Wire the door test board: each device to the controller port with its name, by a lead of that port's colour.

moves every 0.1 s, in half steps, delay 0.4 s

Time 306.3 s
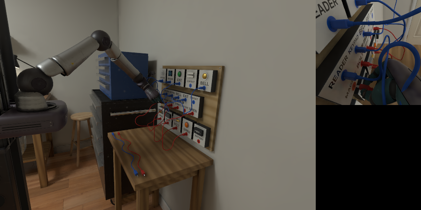C512 R506555517555573540542516411001t516535624i516558626m507544565r490542558l478541553e424467458

R503500500505494490500
R506502500
R508506501
R508508501
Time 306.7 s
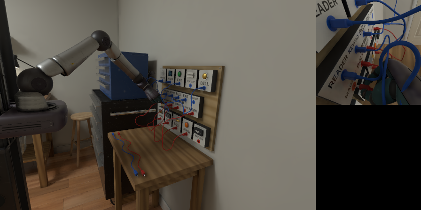C512 R506555517556572541544516412001t516535624i516558626m507544565r490542558l478541553e423466458

R507504502
R505500503
hold
Rt500507498i501492498
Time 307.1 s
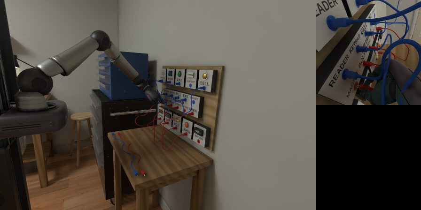C512 R508556518558569543546516413001t516535624i516558626m507544565r490542558l478541553e423467459

Rt500509497i502491497
Rt500510497i502489497m500501498r500501499l500501499
Rt501511497i502488496r500501498
Rt501512496i502487495l500501498
